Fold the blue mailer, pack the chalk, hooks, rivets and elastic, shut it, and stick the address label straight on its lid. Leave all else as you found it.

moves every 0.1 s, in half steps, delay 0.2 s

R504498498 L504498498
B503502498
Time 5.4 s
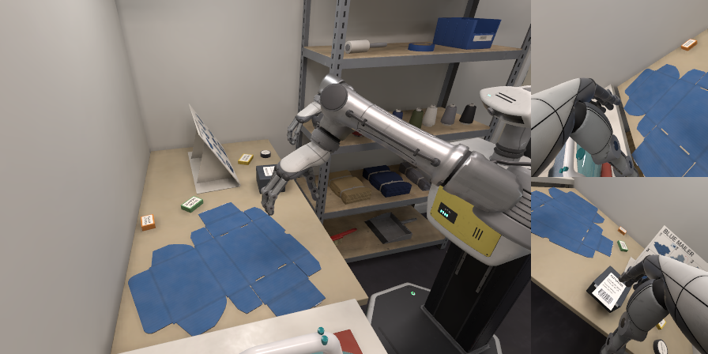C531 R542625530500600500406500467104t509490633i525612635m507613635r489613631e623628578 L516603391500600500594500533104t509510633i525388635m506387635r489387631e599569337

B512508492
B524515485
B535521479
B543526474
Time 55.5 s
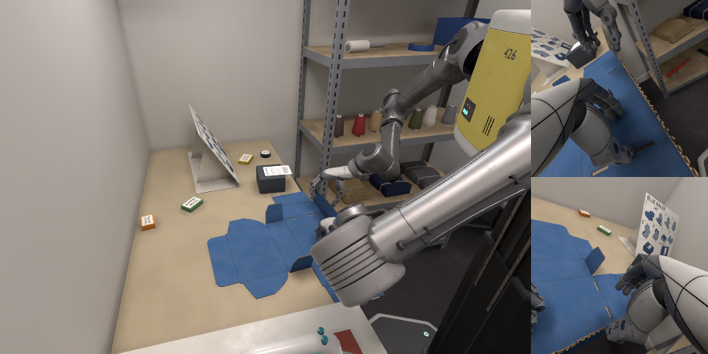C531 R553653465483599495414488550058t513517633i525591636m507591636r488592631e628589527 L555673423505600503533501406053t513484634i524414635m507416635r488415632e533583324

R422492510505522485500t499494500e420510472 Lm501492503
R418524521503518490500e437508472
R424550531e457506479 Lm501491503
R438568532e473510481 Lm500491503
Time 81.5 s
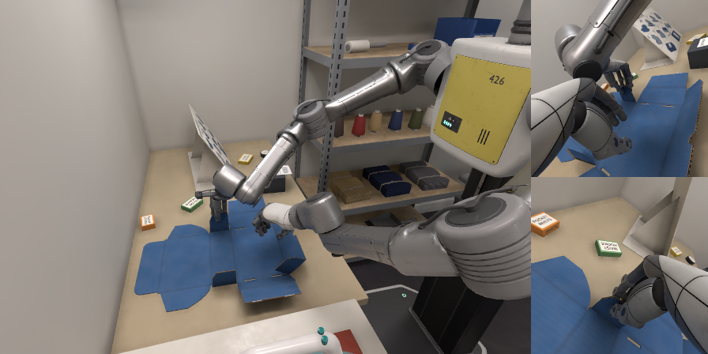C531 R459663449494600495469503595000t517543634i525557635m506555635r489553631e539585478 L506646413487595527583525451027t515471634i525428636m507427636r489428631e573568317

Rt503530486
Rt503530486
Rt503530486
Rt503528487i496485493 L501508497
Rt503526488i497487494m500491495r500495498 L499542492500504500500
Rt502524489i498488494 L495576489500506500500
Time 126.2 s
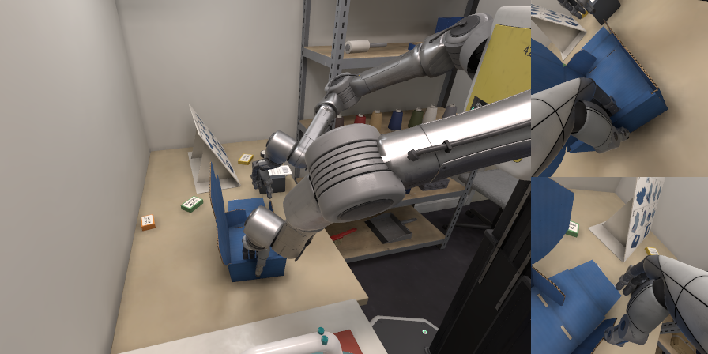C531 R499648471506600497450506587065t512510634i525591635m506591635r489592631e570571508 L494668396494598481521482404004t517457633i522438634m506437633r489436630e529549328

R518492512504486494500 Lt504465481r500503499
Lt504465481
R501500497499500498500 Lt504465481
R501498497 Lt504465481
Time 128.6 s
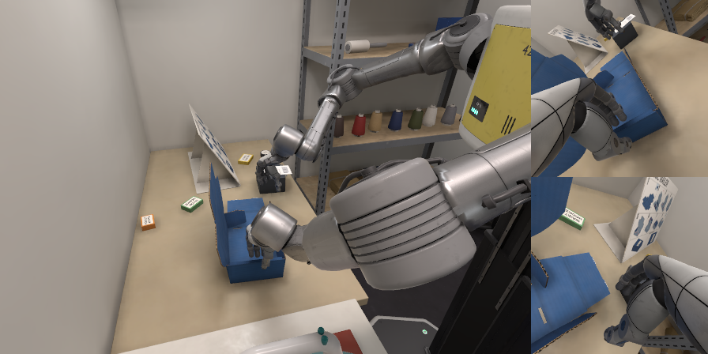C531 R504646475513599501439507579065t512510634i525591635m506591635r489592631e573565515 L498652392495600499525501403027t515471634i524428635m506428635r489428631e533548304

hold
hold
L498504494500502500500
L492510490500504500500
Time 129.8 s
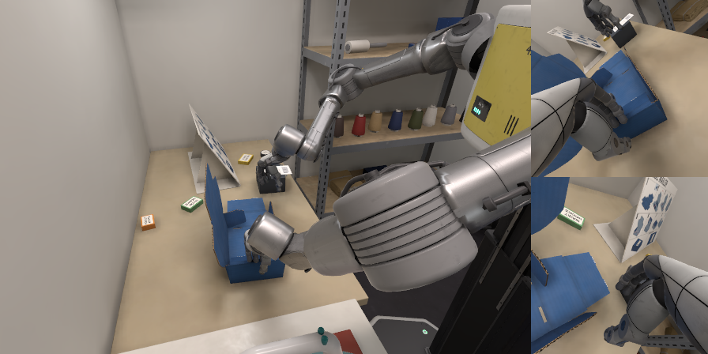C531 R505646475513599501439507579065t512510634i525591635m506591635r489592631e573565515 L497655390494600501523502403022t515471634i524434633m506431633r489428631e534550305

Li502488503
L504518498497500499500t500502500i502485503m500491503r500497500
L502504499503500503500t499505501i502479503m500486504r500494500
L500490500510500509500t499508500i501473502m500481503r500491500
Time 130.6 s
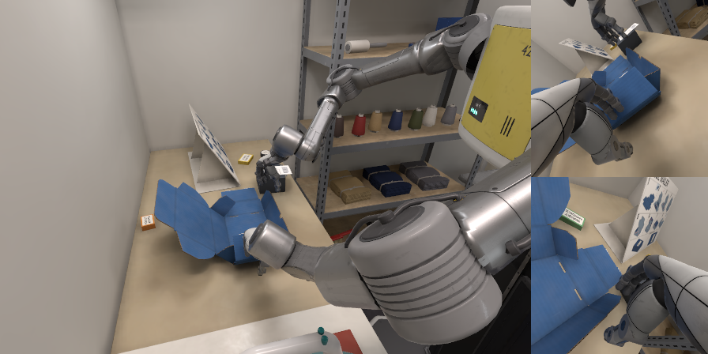C531 R504646475513599501439507579065t512510634i525591635m506591635r489592631e573565515 L496655391490599513521515403056t513481634i526404636m506412636r489416632e539557298

L501512517523502504500
L498510520514500503500
L498506520
L502502514
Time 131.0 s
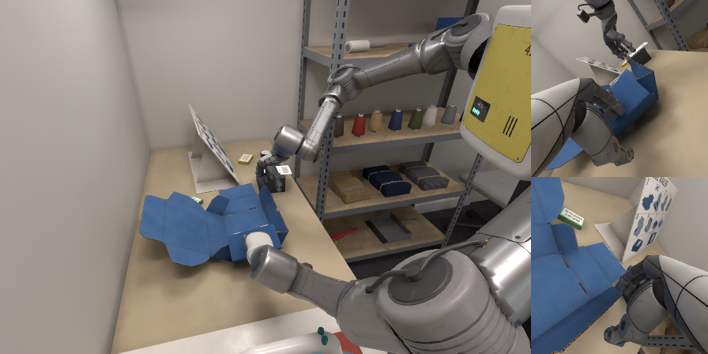C531 R504646475513599501439507579065t512510634i525591635m506591635r489592631e573565515 L496656394487594533519535408055t513485634i525413636m506413635r489414632e547570294

L502498506
hold
hold
hold
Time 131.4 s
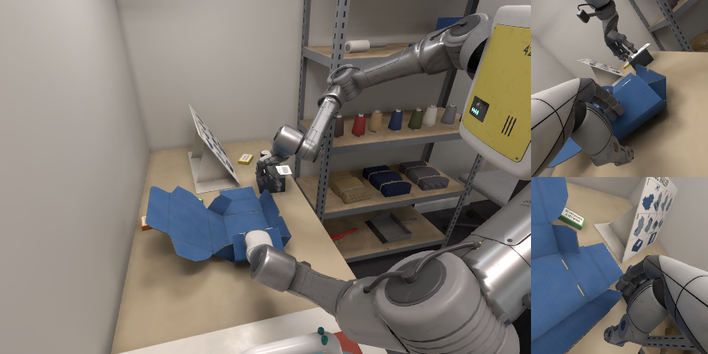C531 R504646475513599501439507579065t512510634i525591635m506591635r489592631e573565515 L495657397487593534519536409055t513485634i525413636m506413635r489414632e548573296

hold
hold
L503498501
hold
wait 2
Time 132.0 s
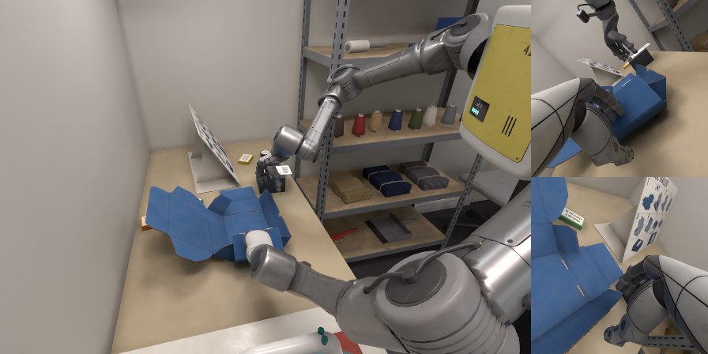C531 R504646475513599501439507579065t512510634i525591635m506591635r489592631e573565515 L495657397487593534519536409055t513485634i525413636m506413635r489414632e548573296

hold
Le503512507
Le509520507
L502500499e512522508
Le512522508
Le514524507
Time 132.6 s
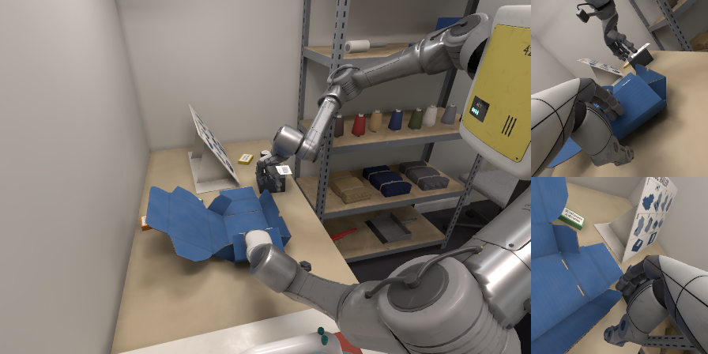C531 R504646475513599501439507579065t512510634i525591635m506591635r489592631e573565515 L495657397486593534519536409055t513485634i525413636m506413635r489414632e549575296

L502498499e516526507
Le516528508
Le519530509
Le522532512
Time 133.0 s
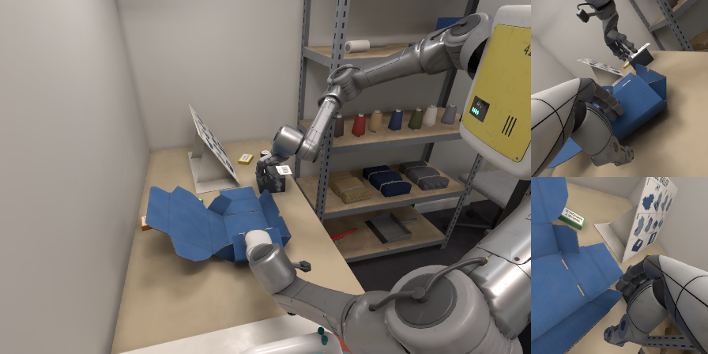C531 R504646475513599501439507579065t512510634i525591635m506591635r489592631e573565515 L495657397486593534519536409055t513485634i524413636m506413635r489414632e552580297

Le523534514
Le524534516
hold
hold
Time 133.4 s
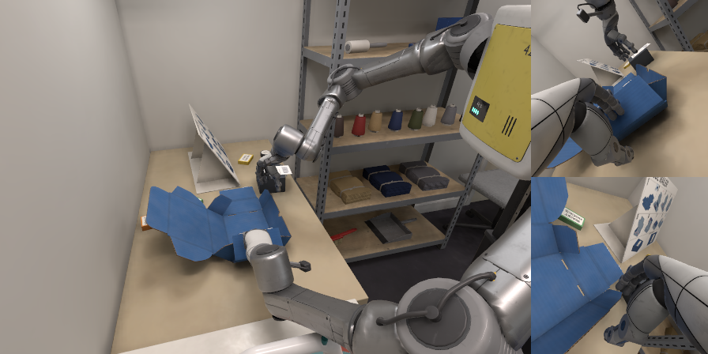C531 R504646475513599501439507579065t512510634i525591635m506591635r489592631e573565515 L495657397486593534519536409055t513485634i524413636m506413635r489414632e557586298

L502498499
hold
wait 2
R504498498 L503498497 B500499500
R503498497 B500498501
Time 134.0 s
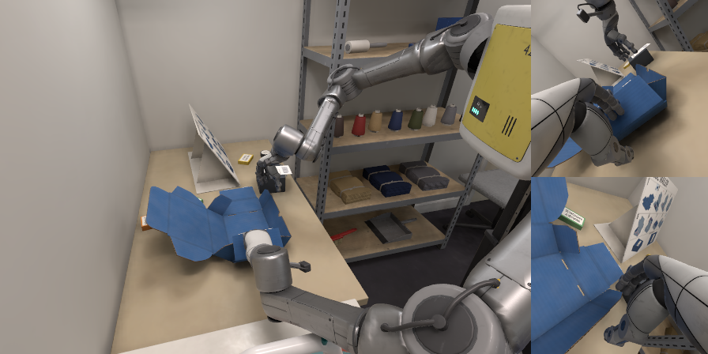C531 R504646475513599501439507579065t512510634i525591635m506591635r489592631e573565515 L495657397487593534519536409055t513485634i524413636m506413635r489414632e559589299

R503498497 L501498497500502500500 B500497502
R504498494 L502498495 B500496502
R503498492 L501498493 B500494502
R505498491500502500500 L501498493 B500493503
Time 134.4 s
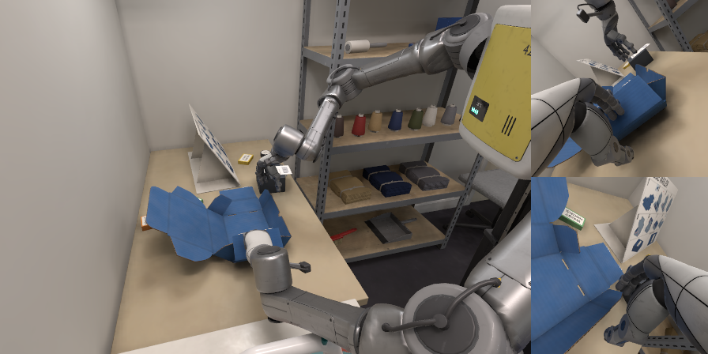C531 R504646475513599501439507579065t512510634i525591635m506591635r489592631e573565515 L495657397487593534519536409055t513485634i524413636m506413635r489414632e559589299

R505498491 L501498491500502500500 B500492503
R506498489500502500500 L503498490 B500491504
R506498489 L502498488500502500500 B500490505
R505498487500502500500 L499498487 B501489505
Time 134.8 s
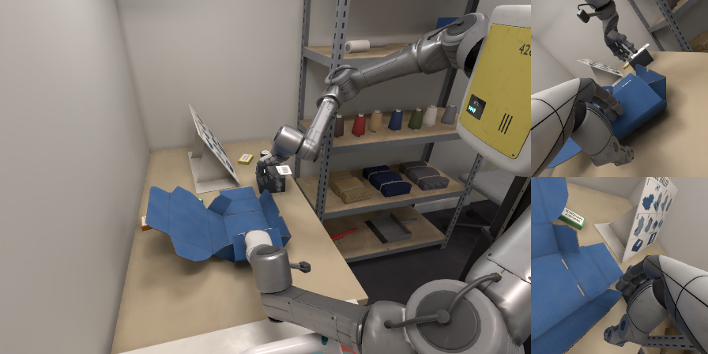C531 R505646475513599502439507579065t512510634i525591635m506591635r489592631e571566517 L495657397487593535519537409055t513485634i524413636m506413635r489414632e561589300

R505498487 L499498487500502500500 B501488505
R505500487500502500500 L501498487 B500487505
R507500486 L501498487500502500500 B500487506
R510498483500504500500 L501498487500504500500 B500486506
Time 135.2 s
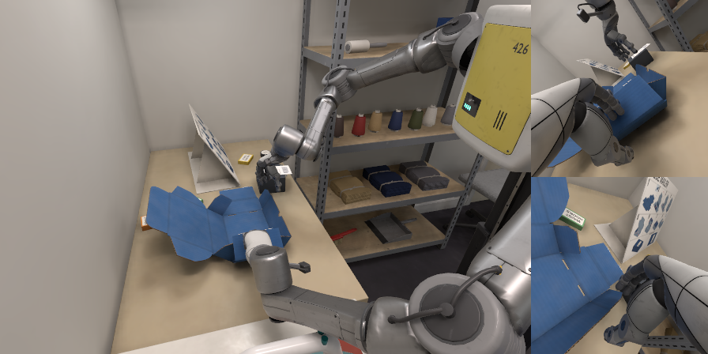C531 R504646475513599502439507579065t512510634i525591635m506591635r489592631e569567519 L495657397487593534519537409055t513485634i524413636m506413635r489414632e563588303

R508496482 L500498485 B500485506
R506498482500502500500 L499498483500502500500 B500485507
R507498484500502500500 L499498483500502500500 B501484507
R509498481500504500500 L501498482500504500500 B501484507
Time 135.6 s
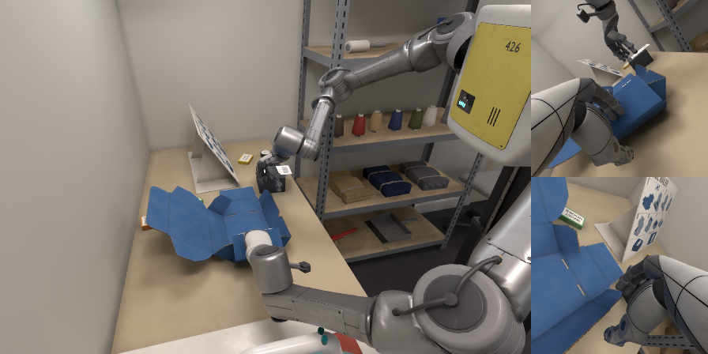C531 R505646474513599501439507579065t512510634i525591635m506591635r489592631e566569522 L495657397487593535519537409055t513485634i524413636m506413635r489414632e565588306

R508500482 L499498483 B500484507
R508500482500502500500e489502485 L499498483500502500500 B500483507
R509496481500502500500 L501498482500504500500 B500483507
R509496481500504500500 L501498482 B500483508
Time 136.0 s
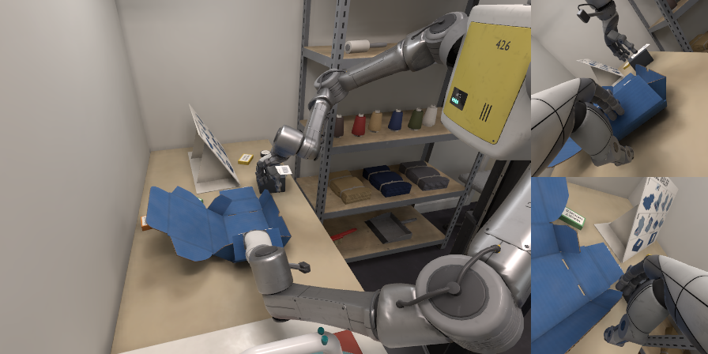C531 R504646475513599501439507579065t512510634i525591635m506591635r489592631e563570524 L495657397487593535519537409055t513485634i524413636m506413635r489414632e568588310

R508500482 L499498483500502500500 B501483508
R508500482500502500500 L499498483500502500500 B501484507
R508498482500502500500 L499498483500504500500 B500484507
R508498482500504500500 L499498483 B500484507
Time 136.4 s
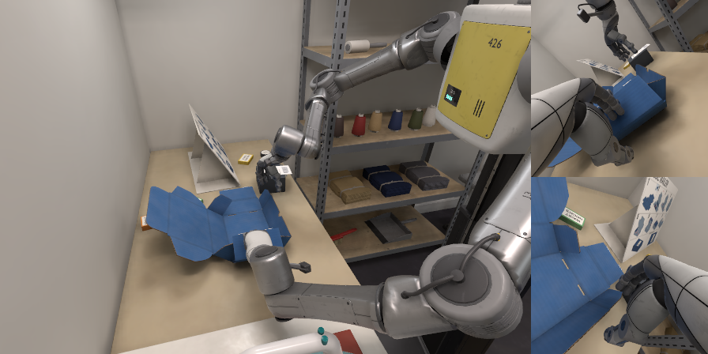C531 R504646475513599501439507579065t512510634i525591635m506591635r489592631e559571527 L495657397487593535519537409055t513485634i524413636m506413635r489414632e571587315

R508498484 L502498484498502501500 B500485507
R509498485500502500500 L502498484498502501500 B500485506
R508498484500502500500 L500498485500502500500 B500485506
R507498484500502500500 L499498487500504500500 B501487506
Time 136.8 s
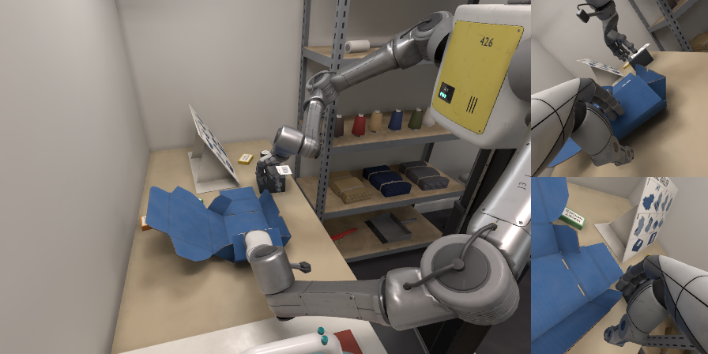C531 R505646474513599501439507579065t512510634i525591635m506591635r489592631e556573529 L495657397487593534519536409055t513485634i524413636m506413635r489414632e573586319

R505500487500502500500 L500498489 B501488505
R505500487500502500500 L499498487500502500500 B500488505
R508498488500502500500 L502498488 B500489505
R508496488501502502500 L503496490 B500490505
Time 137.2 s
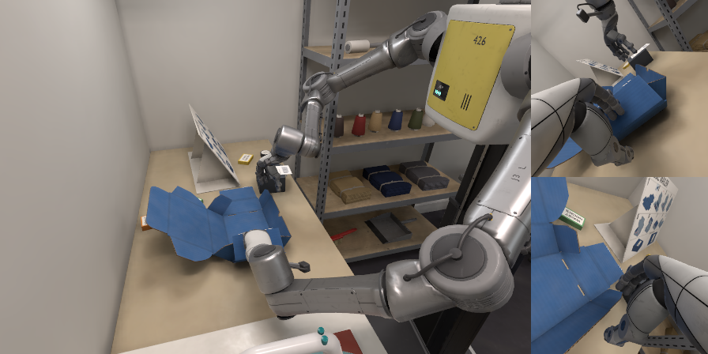C531 R504646475513599501439507579065t512510634i525591635m506591635r489592631e553574531 L495657397487593534519536409055t513485634i524413636m506413635r489414632e574586323

R504498490 L503498490500502500500 B500491504
R503498492500502500500 L501498491 B500492503
R504498494e492496490 L500498494 B500493503
R504500494 L500498496 B500494503
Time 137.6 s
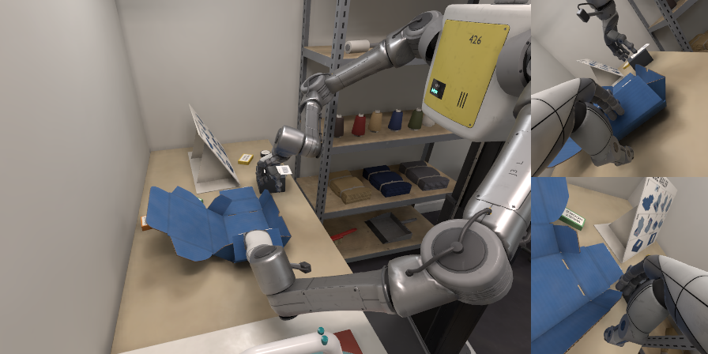C531 R505646474512599502439506579065t512510634i525591635m506591635r489592631e552576532 L495657397487593534519536409055t513485634i524413636m506413635r489414632e576586326

R505498496 L503498497 B500495502
L503498497500502500500 B500497501
R504498498 B500498501
hold
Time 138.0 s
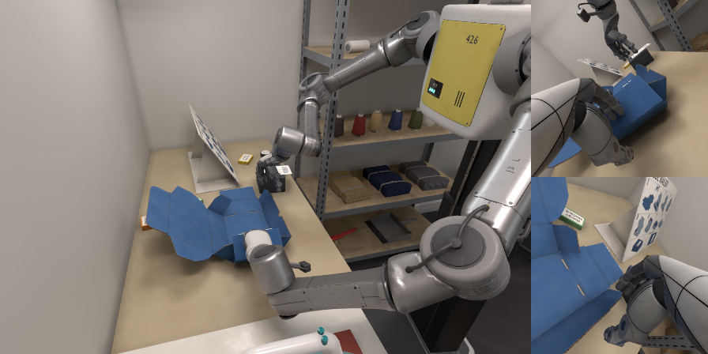C531 R505646475513599502439507579065t512510634i525591635m506591635r489592631e550575533 L495657397487593534519536409055t513485634i524413636m506413635r489414632e576585328

hold
hold
R464496502493506505500t500503500i500497500m500497500r500497500 L514484492501490497500t499503500i500497500m500497500r500496500
R426492504488512507500t501506500i500493500m500493500r500493500 L524474484502478495500t499506500i500494500m500494500r500493500
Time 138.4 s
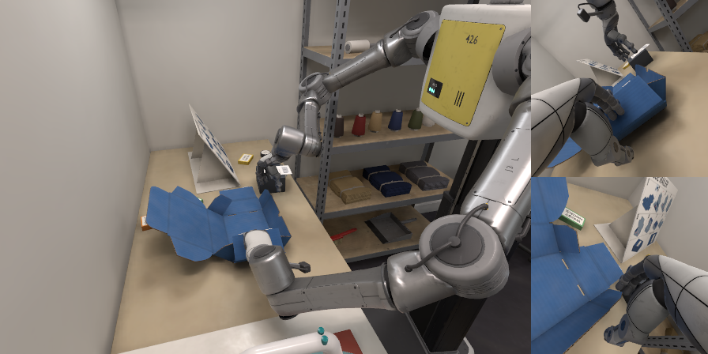C531 R505646475513599502439507579065t512510634i525591635m506591635r489592631e550575533 L495657397487593534519536409055t513485634i524413636m506413635r489414632e576585329

R414490505486516508500t501509500i500490500m500490500r500490500e482486482 L525480488504470494500
R411490504485516511500t502510500i500489500m500490500r500490500e481484480 L521494498508466493500
R412490506486514512500t502510500i500490500m500495500r500490500e483490475 L519500503507466491500
R412492506486514512500t501503500i500495500m500495500r500495500e483490470 L518500508505466491500
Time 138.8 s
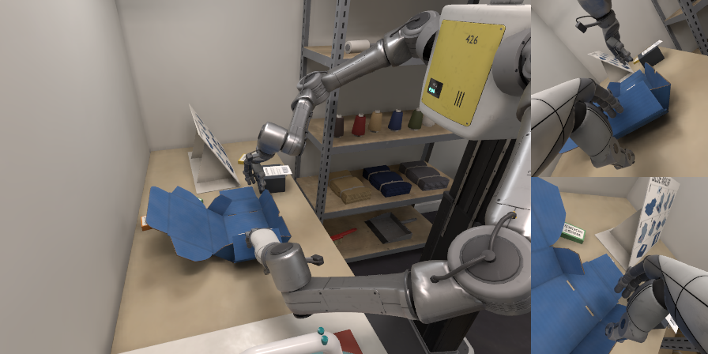C531 R492645475509599494445510583052t513516634i525584635m506584636r489585631e547574531 L499654395485593534533537413065t512489634i525408636m506408635r489408632e583584321

R411494504486516512500t501503500i500497500m500495500r500496500e480492463 L518500508505464491500
R415502504485516511500t500503499m500498499e482496456 L518500506505464491500
R436526496489512509500t501516496i499491498m500496498e489508446 L516500507506464493500
R458546491494506507500t500502500i501500500m500499500e496518443 L518500506506466493500
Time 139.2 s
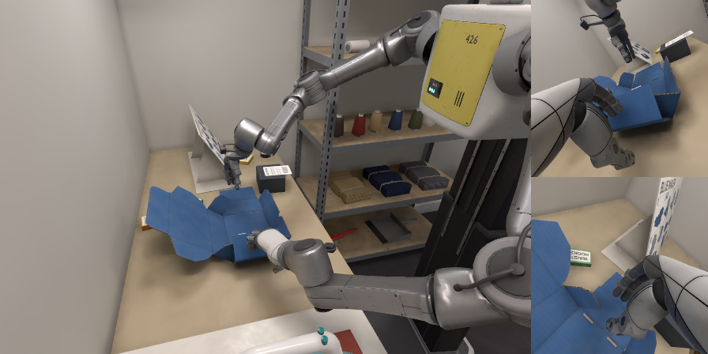C531 R469644475499598481455516588034t514524634i525575635m506575635r489575631e544571525 L502654396483593533561537429066t512490634i525408636m506408635r489407632e590585316

R482534492498502505500t500506499i500497499m500498500e499516461 L518502508505466491500
R495510498t499494502i501504501m500501501 L516500508505464491500
Ri500503501 L516500508505464491500
R503498503 L516500508503466492500
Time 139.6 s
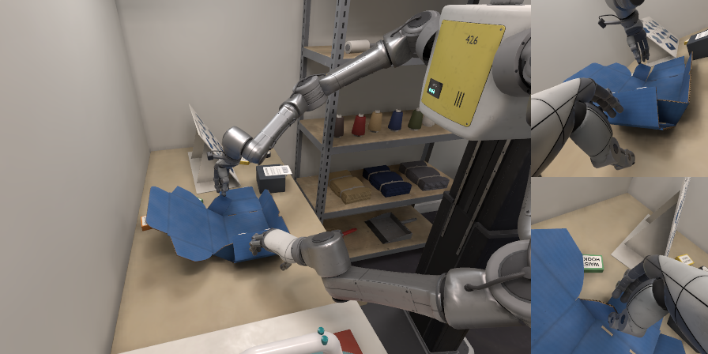C531 R460651473496597477458519589024t516532633i525571634m506573635r489574631e542574516 L505655397480592532580535450066t512490634i524408636m506408635r489407632e592583313

L516500508503466492500
L516502508505464491500
L516502507505464491500
L518502508503466492500
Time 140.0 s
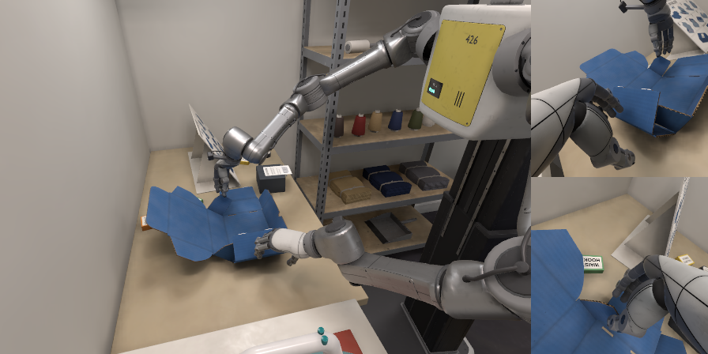C531 R460651473495597477458519589031t515528634i525574636m506574635r489574631e542574515 L508655398477593530592531475066t512490634i524408636m506408635r489407632e591581312

L516500508503466492500e499520520
L515500509503464492500e496522523
L515502509505464491500
L515502509505466491500
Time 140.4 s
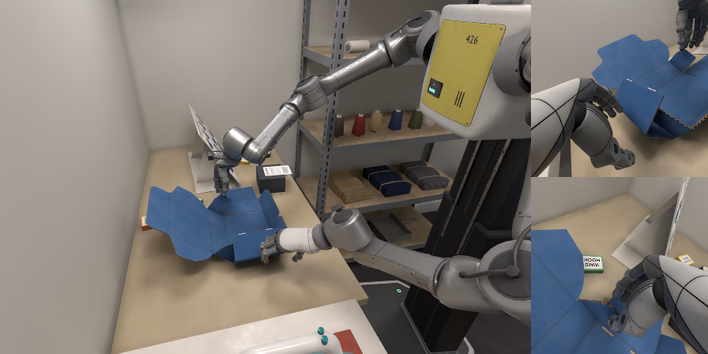C531 R460651473495597477458518589031t515528634i525574636m506574635r489574631e542574515 L511656399476593528597525499066t512490634i524408636m506408635r489407632e593585315

L515500509503466492500
L516500508503464490500e502532536
L515502511504464490500e501532539
R503502501 L513502510505464491500e501532540
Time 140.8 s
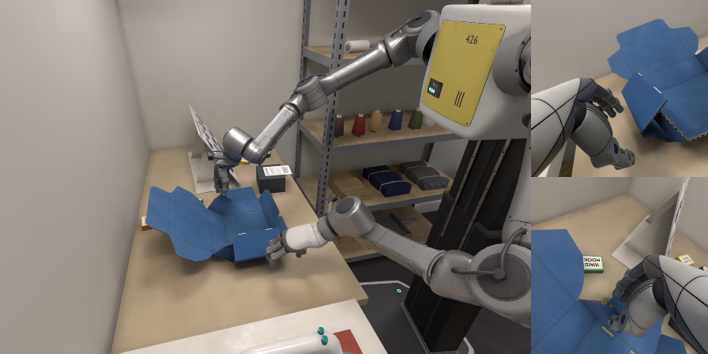C531 R460651473495597477458518589031t515528634i525574636m506574635r489574631e542574515 L515656400475594525594517529066t512490634i524408636m506408635r489407632e595592320

R501516497 L515502509505464491500e504534542
R501530493 L515506509505466491500e505534543
R501536491 L510516513509470490500e504530542
R501534491 L504524516513476490500
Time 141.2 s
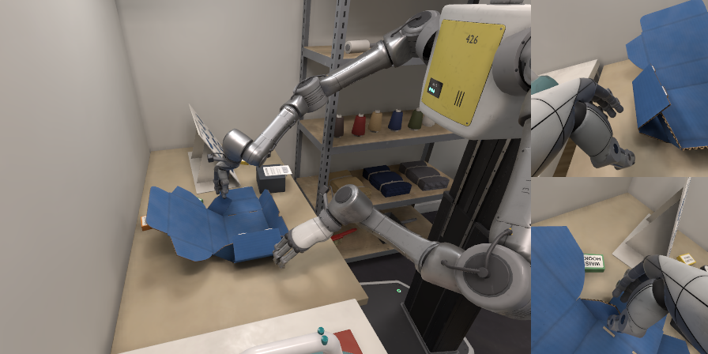C531 R460654473495597477458519589031t515528634i525574636m506574635r489574631e542574514 L518657402476594523583508555066t512490634i524408636m506408635r489407632e596599328

R502520495 L503518512508486494500
hold
hold
hold
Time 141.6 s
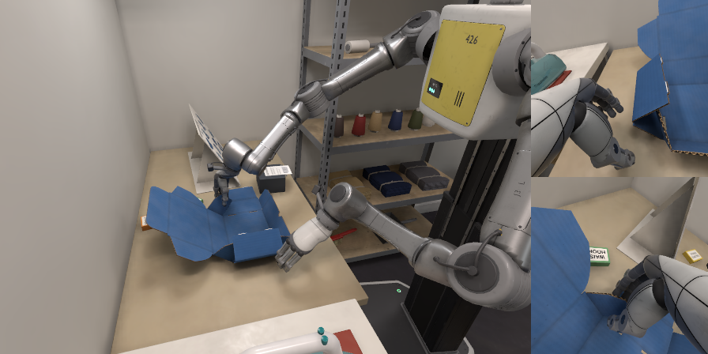C531 R460660471495597477458519589031t515528634i525574636m506574635r489574631e543577509 L519661404478594526575500567066t512490634i524408636m506408635r489407632e598604335

Rt500503500i500498500m500498500r500498500
R500498500t501506500i500494500m500495500r500495500
Rt501506500
Rt501505500i500494500m500495500r500495500
Rt501504500i500494500m500495500r500495500
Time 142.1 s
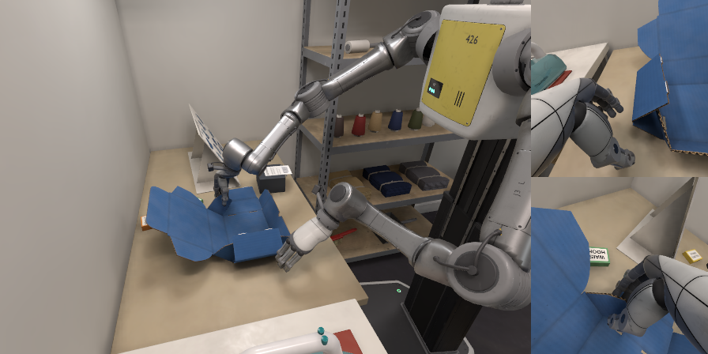C531 R460660472495597477458519589025t515530634i525572636m506572635r489572631e543577508 L519661404478594525575500567066t512490634i524408636m506408635r489407632e598604335

Rt501504500i500494500m500495500r500495500
Rt501504500i500494500m500495500r500495500
Rt501504500i500494500m500495500r500495500
Rt501504500i500493500m500495500r500495500
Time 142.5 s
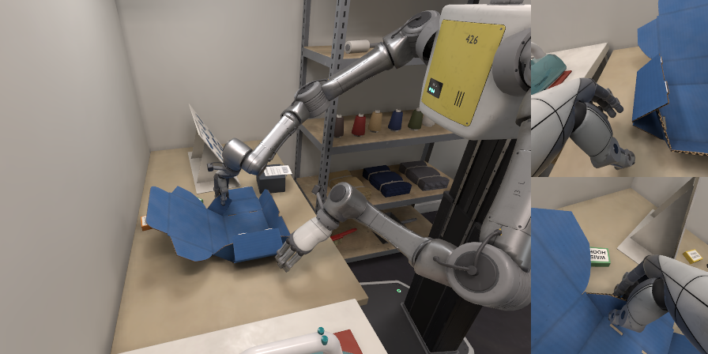C531 R459660471495597477458519589012t516536634i525564636m506565635r489565631e543577508 L519661404477594525575500567066t512490634i524408636m506408635r489407632e598604335

Rt501504500m500495500r500495500
Rt501505500i500497499m500495500r500495500
Rt500505498i499494498m500499499r500494500
R504500498t501513495i498490496m500499498r500494500
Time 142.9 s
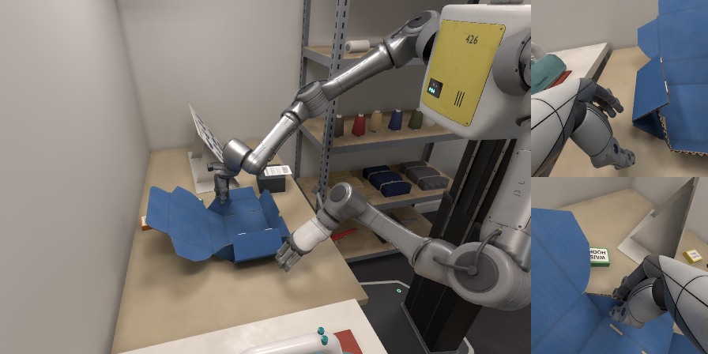C531 R459660472495597477458518589002t517540635i525558637m506559635r489559631e543577508 L519661404477594525575500567066t512490634i524408636m506408635r489407632e598604335

R506504498500502500500t502521491i496485494m500496497
R514504498506504504500t502523491i496485494r500496498
R526506496513508505500t502522491r500495498
R533510495512512504500t502522491
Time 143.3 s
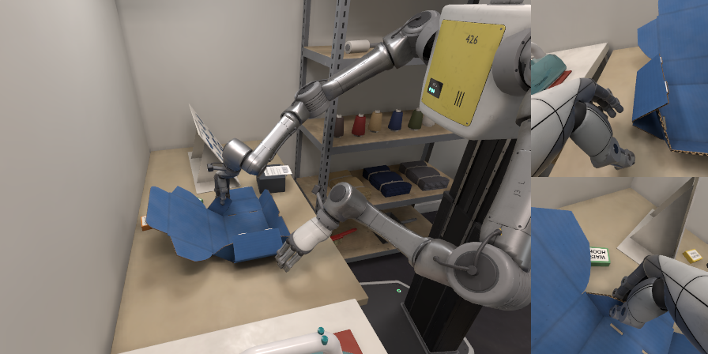C531 R460661471495597477458518589000t517542634i525556636m506557634r489554632e543577508 L519661404477594525575500567066t512490634i524408636m506408635r489407632e598604335

R533514495510512503500t502522491
R531518496510514503500t502522491r500494497
R530520494505514502500t502522491
R528524495500514500500t502521491
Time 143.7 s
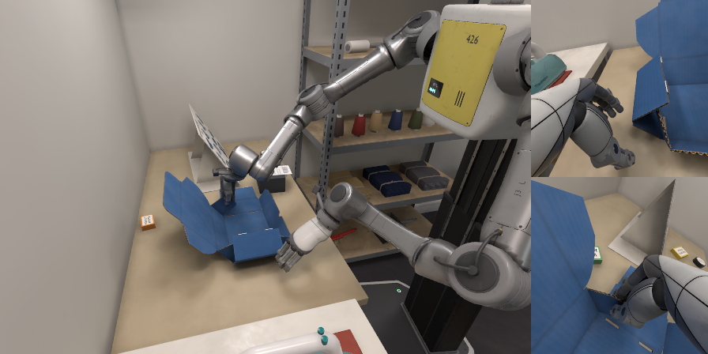C531 R465661471489598486465509593000t517542634i524556636m506556634r489554633e545580507 L519661404477594525575500567066t512490634i524408636m506408635r489407632e598604335

R525528498497514497500t502521491
R522530500495510498500t502521491
R517530499494506496500t501521492
R511522500t501521492e501502491
